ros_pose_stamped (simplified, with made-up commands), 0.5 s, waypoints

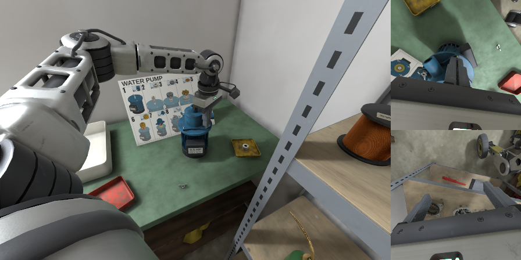R 13 -457 46, 0 0 -100, 0 100 0, 110. L 492 313 183, 0 0 -100, -100 -5 0, 2. Base. Head 39 39. Camera 107 54 519, 60 49 -63, 63 -78 0
right_pose: {position: {x: 0.0135, y: -0.4566, z: 0.0464}, orientation: {x: 0.000, y: 1.000, z: 0.000, w: 0.000}}
right_gripper: {position: 0.1100}
left_pose: {position: {x: 0.4921, y: 0.3125, z: 0.1831}, orientation: {x: 0.724, y: -0.690, z: 0.001, w: 0.000}}
left_gripper: {position: 0.0021}
base: {forward: 0.0000, left: 0.0000, turn_left: 0.000}
head: {pan: 0.681, tilt: 0.679}

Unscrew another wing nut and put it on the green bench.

right_pose: {position: {x: 0.0132, y: -0.4567, z: 0.0463}, orientation: {x: 0.000, y: 1.000, z: 0.000, w: 0.000}}
left_pose: {position: {x: 0.4915, y: 0.3119, z: 0.1872}, orientation: {x: 0.962, y: -0.274, z: 0.001, w: 0.000}}
left_gripper: {position: 0.0000}
base: {forward: -0.0002, left: 0.0000, turn_left: 0.000}
